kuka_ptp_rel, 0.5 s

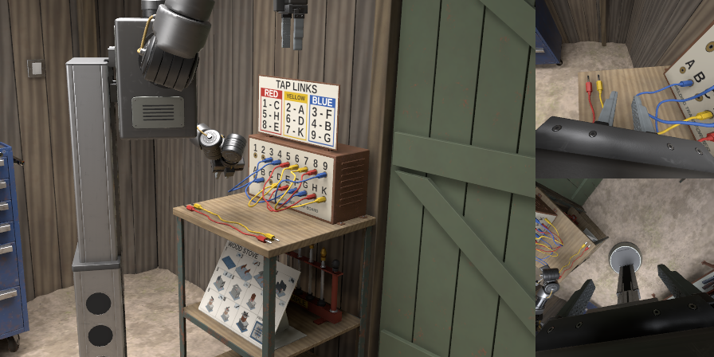R joints 161 9 -124 113 -40 57 -161, 378 -78 1444, 0 0 -100, 0 -100 0, 110. L joints 1 59 -49 113 29 -112 -64, 290 556 949, -9 76 -64, 99 12 1, 26. Torso joints 930. Base. Camera 1 -1576 1510, 20 94 -26, 98 -21 2

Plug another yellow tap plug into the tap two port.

L: PTP_REL {A1 -6.60, A2 -11.46, A3 10.95, A4 -19.41, A5 10.33, A6 4.36, A7 -5.08}
